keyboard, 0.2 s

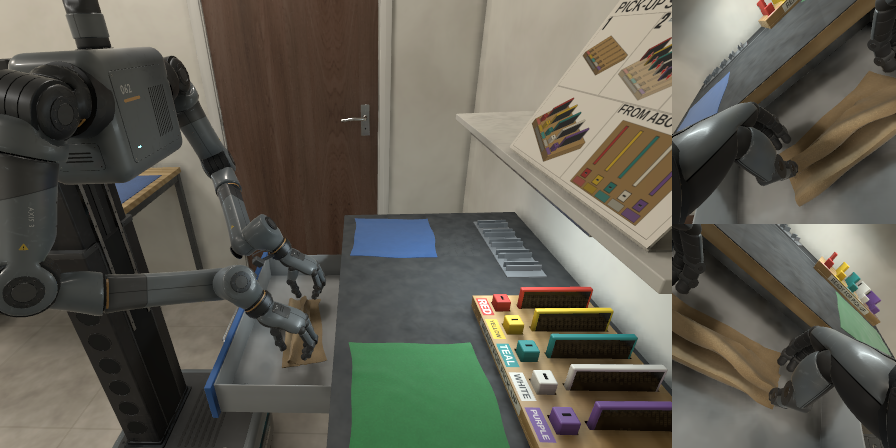R -129 644 653, 0 100 0, 100 0 -5, 37, tips 17 20 123, 26 73 125, 6 73 124, -15 74 121. L -114 643 852, 0 100 0, -100 0 4, 28, tips 17 -24 124, 26 -69 124, 6 -69 125, -15 -69 121. Base. Camera 1379, -2 45 89, 100 5 0

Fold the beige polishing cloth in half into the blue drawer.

R> a6 f5 w3 L> a4 f6 s1
